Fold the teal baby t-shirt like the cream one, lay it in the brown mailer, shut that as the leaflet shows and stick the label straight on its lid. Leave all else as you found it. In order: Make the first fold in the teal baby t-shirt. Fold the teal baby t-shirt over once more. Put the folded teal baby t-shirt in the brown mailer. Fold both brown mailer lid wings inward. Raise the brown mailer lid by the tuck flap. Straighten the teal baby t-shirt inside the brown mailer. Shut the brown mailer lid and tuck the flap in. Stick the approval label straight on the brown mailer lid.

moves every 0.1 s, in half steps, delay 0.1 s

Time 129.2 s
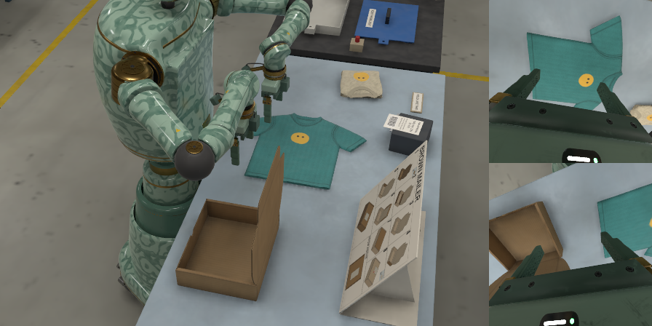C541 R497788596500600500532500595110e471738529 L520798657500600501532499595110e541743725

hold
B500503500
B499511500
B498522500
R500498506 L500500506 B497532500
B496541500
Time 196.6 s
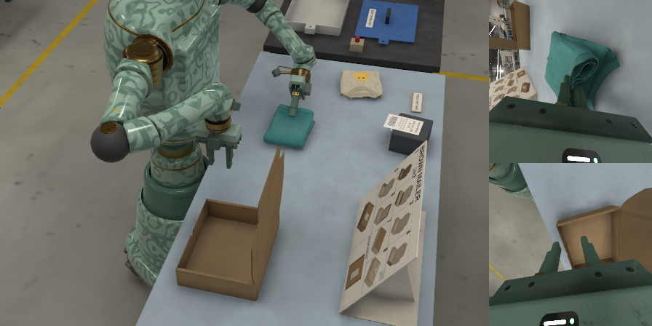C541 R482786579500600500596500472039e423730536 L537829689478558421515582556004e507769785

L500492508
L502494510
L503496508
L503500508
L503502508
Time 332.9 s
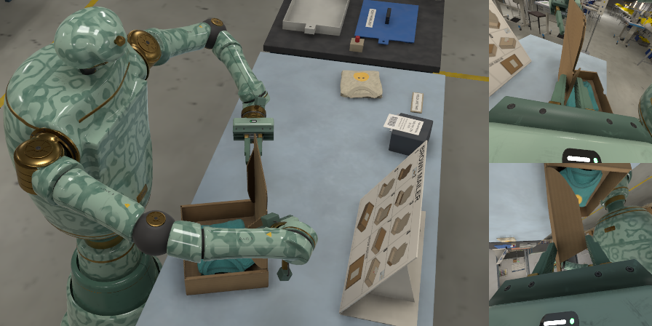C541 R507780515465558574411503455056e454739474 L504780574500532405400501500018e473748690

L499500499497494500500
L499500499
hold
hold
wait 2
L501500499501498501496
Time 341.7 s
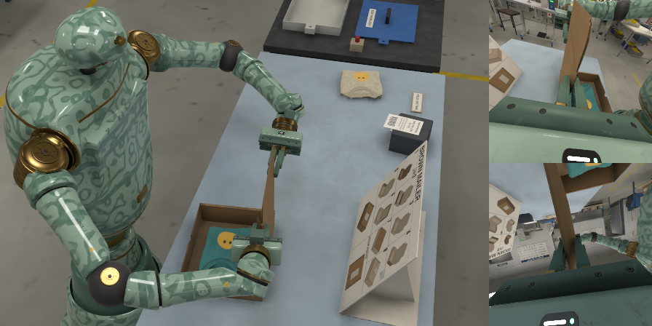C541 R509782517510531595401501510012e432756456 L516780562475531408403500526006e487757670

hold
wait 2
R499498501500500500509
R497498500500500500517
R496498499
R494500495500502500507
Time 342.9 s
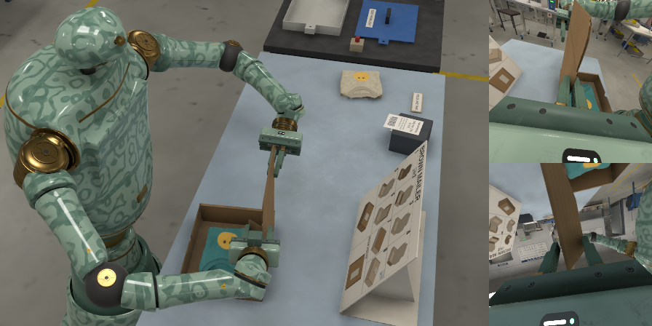C541 R507781515510531594401500510049e430756455 L516780562476531408403500525006e487757670

R492500476
R491496469503500500500
R490492464506500500500
R493490463507500498500
R496484469508500500495
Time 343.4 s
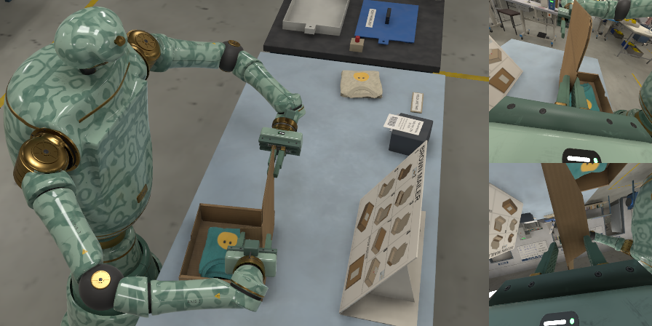C541 R505780507510529595401500510050e428755453 L516780562476531408403500526006e487757670

R499474480511502500500
R504462493513502498494
R506452497513502498500
R506444497516504498495
R504448498516504498500
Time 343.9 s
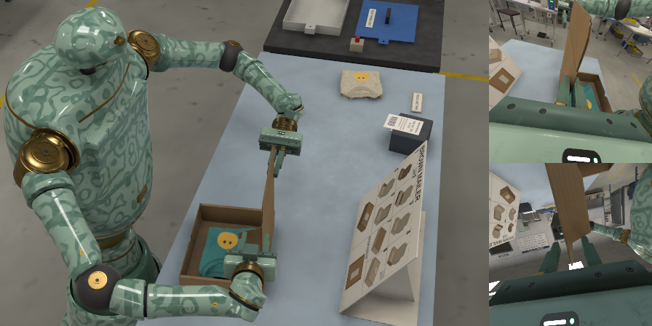C541 R506771503512518598401500512035e427754452 L516780562476531408403500526006e487757670

R503454500513502498497
R503466503513502498500
R503478506511500497500
R505484510510500498500
R506486514508500500494
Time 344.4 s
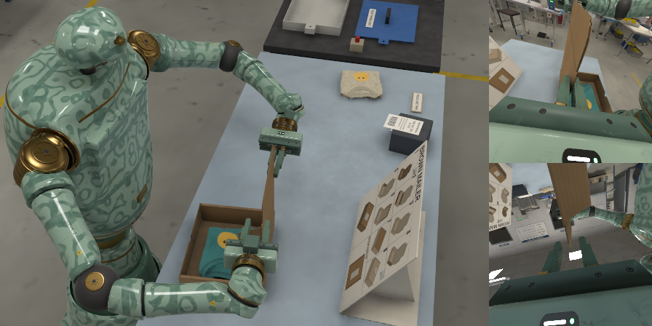C541 R507762504514507599401501514032e427755452 L516780562476531408403500526006e487757670

R506488517508500500500
R505488515507500498497
R503492511504500498500
R503496508503500500500
R502498504
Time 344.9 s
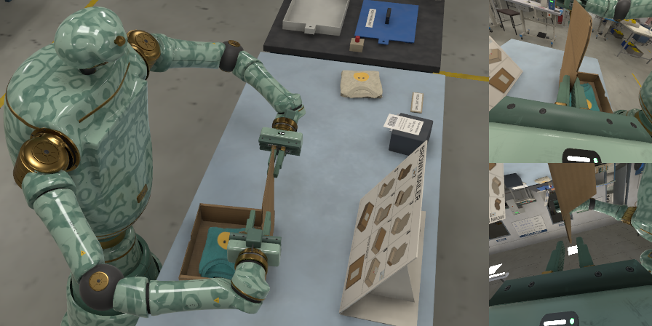C541 R509759507514501599401501514023e429756454 L516780562476531408403500526006e487757670

hold
hold
R500498506500500500497
R500498511500500500495
R501500517
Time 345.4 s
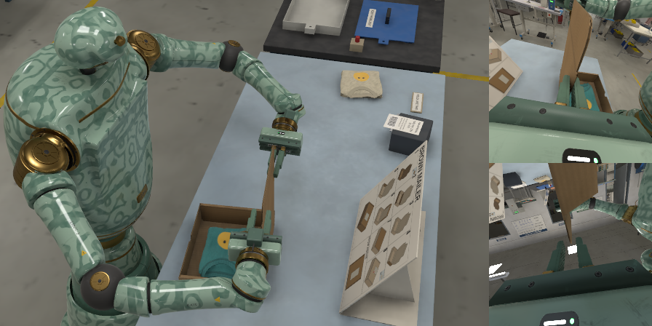C541 R509759508514500599401500514018e429756454 L516780562476531408403500526006e487757670

R502500521
R502500524
R502500524500500500495
R502502518
R500500511
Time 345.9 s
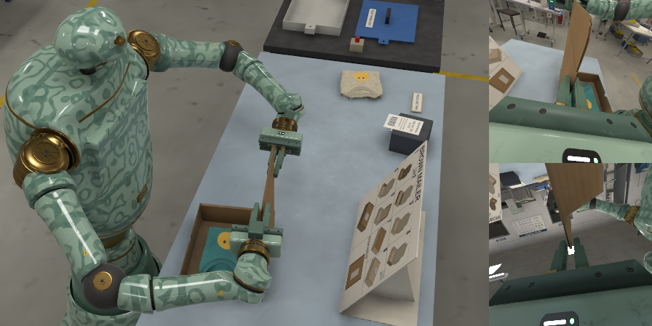C541 R510759514514500599401500514013e430758455 L516780562476531408403500526006e487757670

R500500506
hold
hold
R500500500500500500495
hold
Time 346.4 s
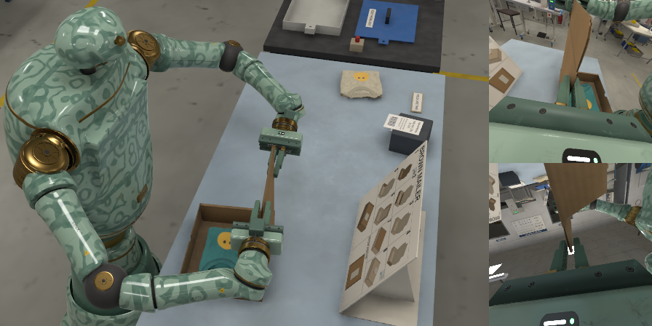C541 R510760515514500599401500514012e430758455 L516780562476531408403500526006e487757670

hold
R497498500500500500497
hold
R499498501500500500497
R500498500
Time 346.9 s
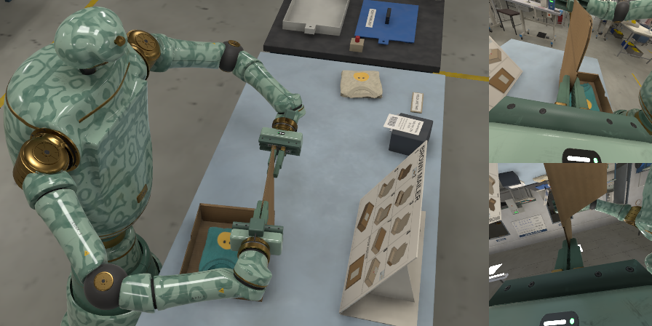C541 R510760515514500599401500514002e430758455 L516780562476531408403500526006e487757670

hold
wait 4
L499500501501502499510
L497500503501502499517
L493500504
L493498504499500499509
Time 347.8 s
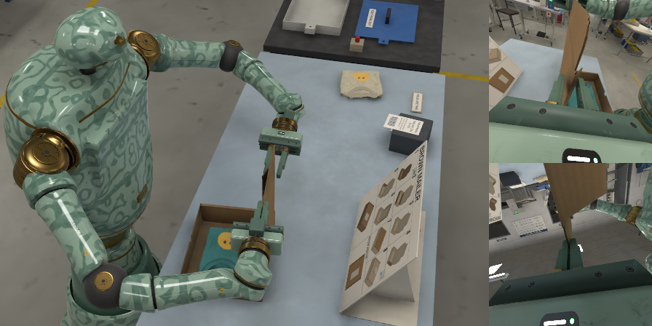C541 R510760515515500599401500515002e430758455 L516780562475532408404500526023e487757671

L492498506
L493498507500500500507
L495498511
L495498514500500500508
L496498519
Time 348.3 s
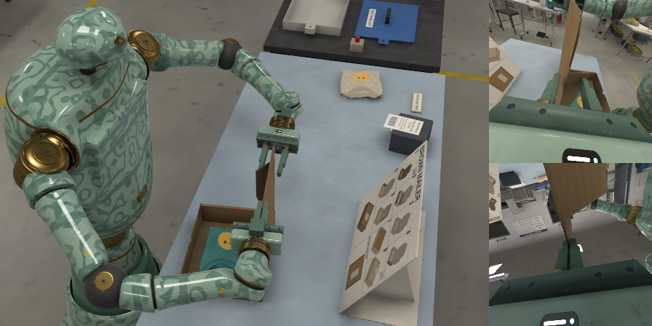C541 R510760515514500599401500514002e430758455 L514780565475531408403501526047e485756673

L498500523
L499500527
L501498528500500500503e486506515
L502498530e483510515
L502500532e482512513
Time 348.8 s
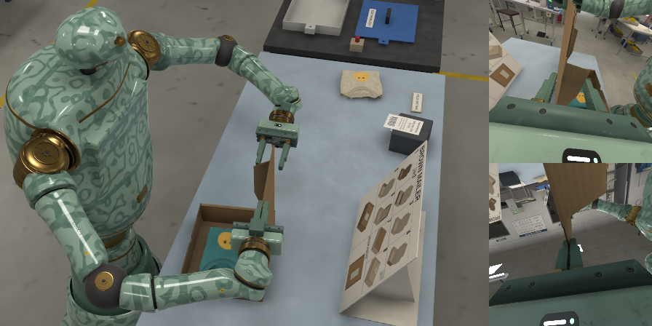C541 R510760515514500599401500514002e430758455 L514780572475532408403501526050e482757677

L504500537e484500517
L503498541504500498496e485488522
L503496544507500498500e487482523
L501496542507500498500e489476523
L501498534507500498500e492482517
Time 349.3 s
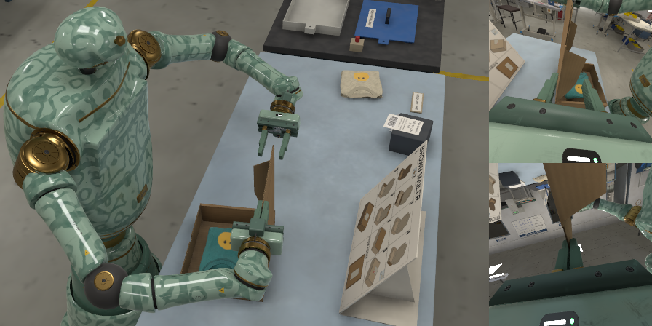C541 R510760515514500599401500514002e430758455 L515779583476535410403501526046e478754683

L502496524506500497500
L499498513
L499498504501500501497
hold
L500498500500500500500
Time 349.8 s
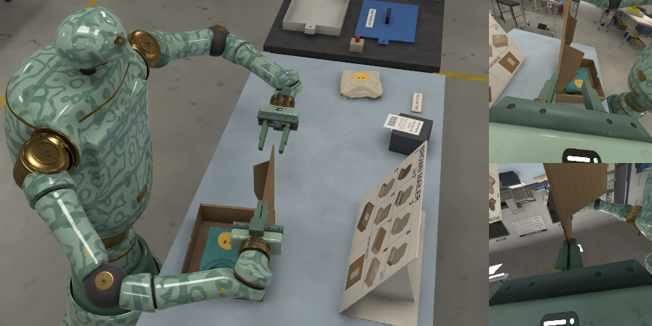C541 R510760515514500599401500514002e430758455 L516779586476538411403500526043e477752685

hold
hold
L499500499
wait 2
R493500502500500494500 L497500500500502497497
R486500503500500492500 L494500500501504496494
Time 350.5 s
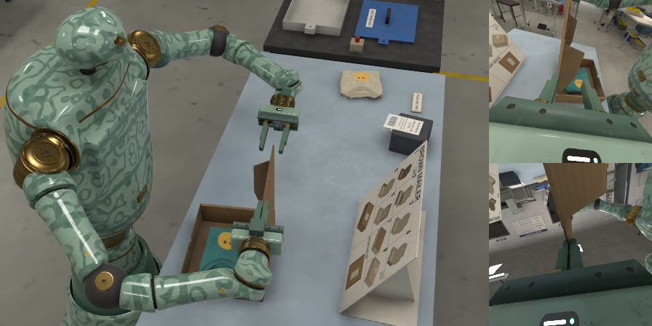C541 R510760515514500599401502514002e430758455 L516779586476538411404501526041e477752685

R479500502498500484500 L492502500503504494500
R472502504498500479500 L489504500504506490497
R469502504498500476500 L484506502504508484500
R466504504496500475500 L483508501505510483497
R463506504496500472500 L480510501506512481500
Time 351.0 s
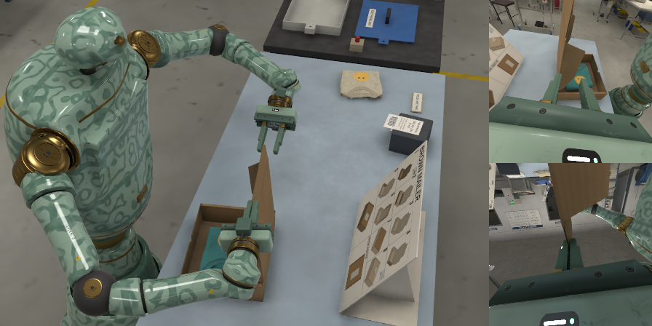C541 R503760516515500599403520514002e423760452 L512781586475544414406510533031e476752685

R463508504496498472500 L477510501506514479497
R462510505496498469500 L476512502506516476500
R459512506496500466500 L476512502508516474497
R458516504496500463500 L475514501508518474500
R458516504495500462500 L473514499508518471497
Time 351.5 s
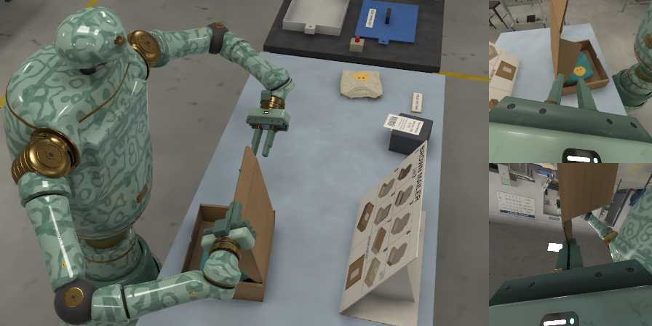C541 R492763517515500599413547513002e413763449 L506784586474555420416528547025e476751686

R459518506495498462500 L472514501508518471500
R461518504495498462500 L472514501509518470496
R462520505496498463500 L473514502510518471500
R463522504496500463500 L473514502510518471497
R465522505495500462500 L473514502508518471500
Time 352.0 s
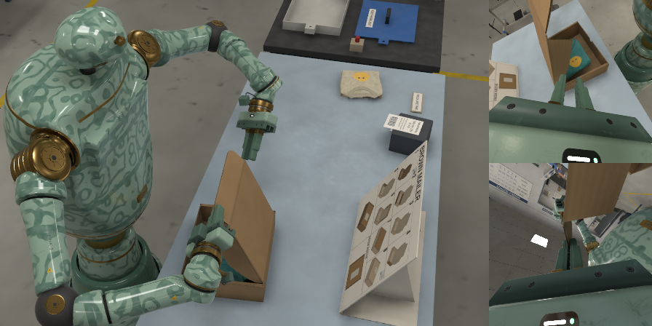C541 R482768519514499599433573510002e404766448 L499788587477568430435544563015e475749687

R466524504495500462500 L475514501508518471497
R468524505496500463500 L475514501508518474500
R469524504496498463500 L476512499508518474497
R472524504496498466500 L477510501506516476500
R475524504495500468500 L480510501508514477500
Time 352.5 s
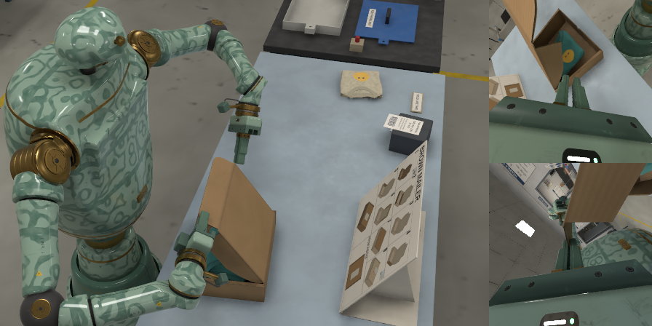C541 R473774520514499599459591506002e396769448 L492792587485577437459552574009e474749688

R476522502496500469500 L482510502508512480500
R479522502496500469500 L483508501505510483500
R480522503496500472500 L487506499502510486500
R483520503498500473500 L489504500502508489497
R487516502498500479500 L493504502503506491500
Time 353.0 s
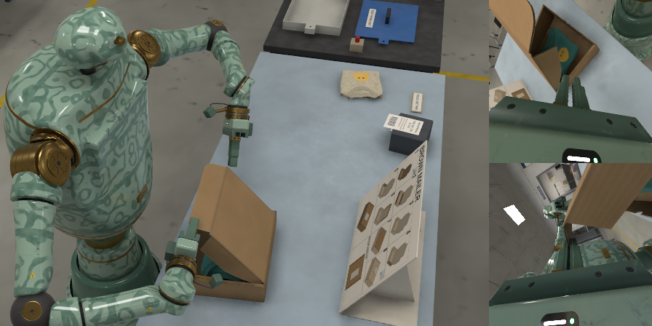C541 R468780521514499599484599503002e391771449 L489794587491581442475554580002e474750688

R490510502498500484500 L496502502503502494497
R494504500 L497500500
hold
hold
hold
R497502500500500494500
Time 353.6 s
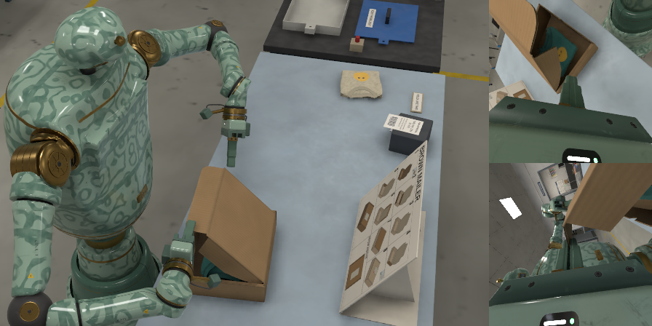C541 R467782521514499599490599502002e390771449 L488794587492582443477554581000e474750688

R496506502500500492500
R493508502500500489500
R493510502500500486500
R494510500500500486500
R494508500500500486500
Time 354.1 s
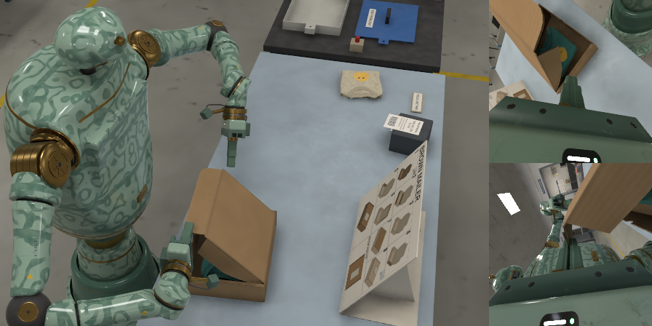C541 R465784521514499599499600501002e389772450 L488794587492582443477554581000e474750688

R493508502500500486500
R493508502498500487500
R494510500500500486500
R494510500500500486500
R496510502500500486500
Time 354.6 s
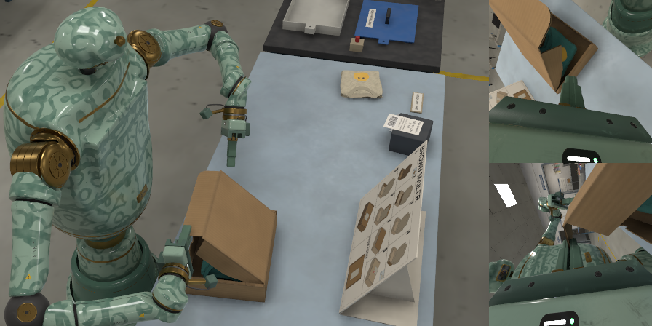C541 R464787521514499599510600500002e387773450 L488794587492582443477554581000e474750688

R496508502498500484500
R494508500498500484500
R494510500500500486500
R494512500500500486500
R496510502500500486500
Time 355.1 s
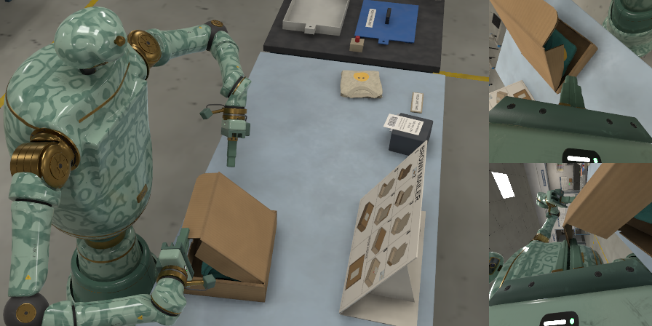C541 R463790521514499599522598498002e386774451 L488794587492582443477554581000e474750688

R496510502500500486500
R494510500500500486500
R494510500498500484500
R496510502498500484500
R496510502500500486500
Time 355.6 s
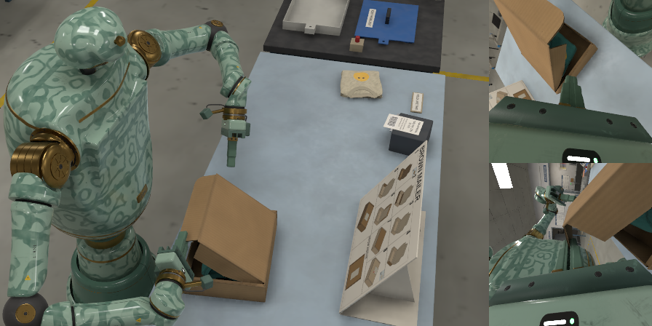C541 R461792522513499599534594497007e385776452 L488794587492582443477554581000e474750688

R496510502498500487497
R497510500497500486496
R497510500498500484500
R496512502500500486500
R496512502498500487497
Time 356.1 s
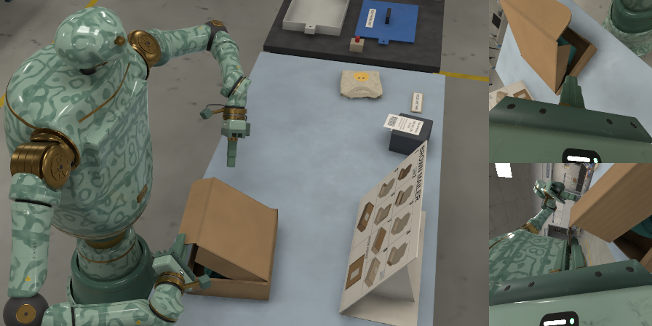C541 R460795522513499599545589495006e385777453 L488794587492582443477554581000e474750688

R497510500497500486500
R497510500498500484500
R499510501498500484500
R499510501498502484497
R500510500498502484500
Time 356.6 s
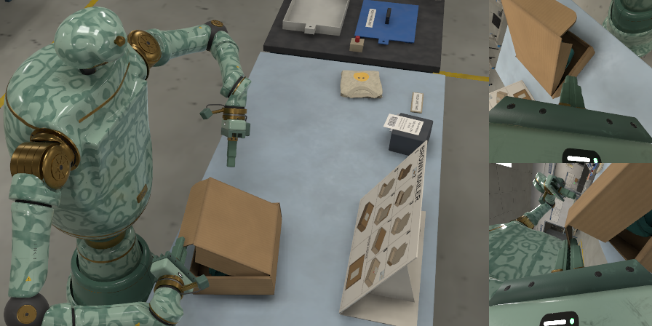C541 R460798522513499599556583494002e384779454 L488794587492582443477554581000e474750688

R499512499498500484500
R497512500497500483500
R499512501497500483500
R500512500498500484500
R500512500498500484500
